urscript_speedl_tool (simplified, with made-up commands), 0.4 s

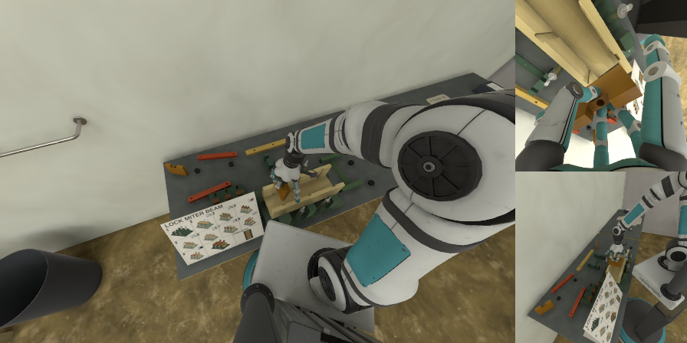R 104 672 336, -10 99 -6, -94 -12 -32, 12, tips 0 -15 146, 94 -31 144, 7 12 146, -7 12 145, -100 -33 140. Base. Camera 949, 0 86 51, 100 0 0

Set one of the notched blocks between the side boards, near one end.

speedl(in_tool([0.009, -0.016, 0.064, 0.01, 0.02, -0.04]), a=5)
rq_move(238)
set_thumb([0.000, 0.000, 0.000])
set_index([0.000, 0.000, 0.000])
set_middle([0.000, 0.000, 0.000])
set_ring([0.000, 0.000, 0.000])
set_little([0.000, 0.000, 0.000])
set_base([0.000, 0.000, 0.000])
